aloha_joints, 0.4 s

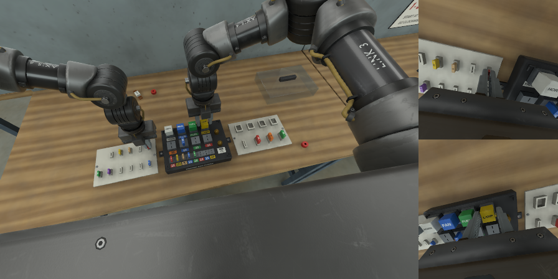R joints 98 5 -114 98 -66 4 -1, 482 -50 74, 0 0 -100, 6 -100 0, 36. L joints 95 23 -120 115 -62 -7 2, 440 179 31, 0 0 -100, 6 -100 0, 4. Torso joints 746. Base. Camera 115 -10 604, 47 -8 -88, -16 -99 0
[1.658, 0.400, -2.099, 2.002, -1.088, -0.122, 0.041, 0.04, 1.713, 0.084, -1.994, 1.719, -1.145, 0.078, -0.013, 0.32, 0.746, 0.000, 0.000, 0.000]

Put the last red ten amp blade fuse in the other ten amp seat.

[1.724, 0.397, -2.060, 2.057, -1.128, -0.066, 0.101, 0.00, 1.773, 0.108, -1.954, 1.771, -1.180, 0.124, 0.014, 0.32, 0.746, 0.000, 0.000, 0.000]
